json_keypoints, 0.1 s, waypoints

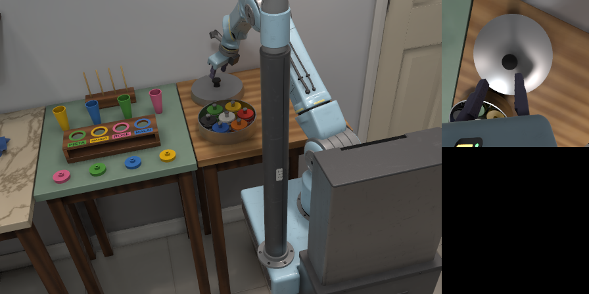R 701 144 967, 31 22 -92, 57 -82 0, 48. Base. Camera -740 396 1798, 77 -12 -63, -21 -97 -8
{"arm": {"points": [663.0, 117.3, 1077.4, 681.3, 171.8, 966.7, 720.2, 116.4, 966.6]}, "base": [0.0, 0.0, 0.000]}

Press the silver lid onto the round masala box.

{"arm": {"points": [674.9, 114.1, 1064.6, 694.0, 168.6, 954.1, 732.8, 113.1, 954.2]}, "base": [0.0, -0.2, 0.000]}
